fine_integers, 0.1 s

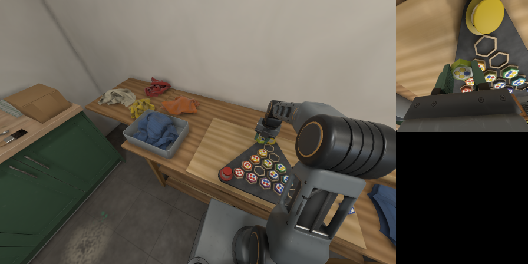R 520 38 96, 0 0 -100, -19 -98 0, 38. Base. Camera 12 194 635, 60 23 -76, 36 -93 0
52014,3833,9626,-31270,2928,49,3797,0,0,0

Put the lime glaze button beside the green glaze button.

49397,-860,9362,-31399,1765,181,3014,4,0,-4
